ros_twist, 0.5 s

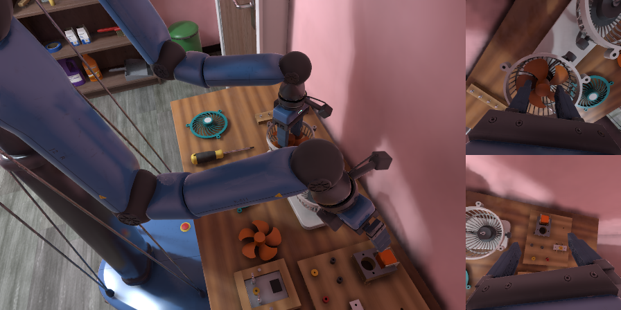R 559 -300 206, 46 -5 -89, 42 -87 27, 94. L 505 32 116, 0 0 -100, -76 -65 0, 47. Base. Camera 336 -556 768, 1 64 -76, 99 -11 -8

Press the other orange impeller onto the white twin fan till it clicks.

right_twist: {linear: {x: -0.062, y: 0.030, z: -0.048}, angular: {x: -0.06, y: 0.17, z: 0.17}}
right_gripper: {position: 0.094}
left_twist: {linear: {x: 0.002, y: 0.060, z: 0.066}, angular: {x: 0.02, y: -0.24, z: 0.02}}
left_gripper: {position: 0.047}
cmd_vel: {linear: {x: 0.000, y: 0.000}, angular: {z: 0.000}}
